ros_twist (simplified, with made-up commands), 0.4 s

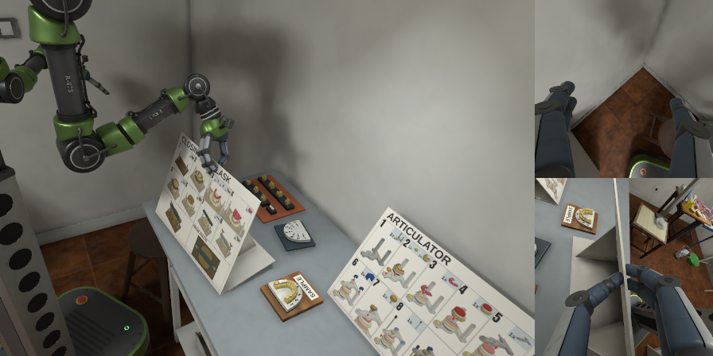R 276 -484 267, -60 -42 -68, -80 39 46, 0, tips 0 -7 144, 12 7 146, -12 6 146. L 611 416 183, 57 20 -80, 21 -97 -9, 126, tips 0 75 145, 12 -74 147, -12 -74 147. Base. Camera -471 -998 849, 75 35 -56, 47 -88 9

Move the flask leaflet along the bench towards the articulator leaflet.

right_twist: {linear: {x: -0.045, y: -0.034, z: 0.156}, angular: {x: 0.01, y: 0.01, z: 0.03}}
right_gripper: {position: 0.000}
right_thumb: {thumb_x: 0.000, thumb_y: 0.000, thumb_z: 0.000}
right_index: {index_x: 0.000, index_y: -0.007, index_z: -0.002}
right_middle: {middle_x: 0.000, middle_y: -0.004, middle_z: -0.002}
left_twist: {linear: {x: -0.001, y: 0.000, z: 0.000}, angular: {x: 0.00, y: 0.00, z: 0.00}}
left_gripper: {position: 0.126}
left_thumb: {thumb_x: 0.000, thumb_y: 0.000, thumb_z: 0.000}
left_index: {index_x: 0.000, index_y: 0.000, index_z: 0.000}
left_middle: {middle_x: 0.000, middle_y: 0.000, middle_z: 0.000}
cmd_vel: {linear: {x: 0.000, y: 0.000}, angular: {z: 0.000}}
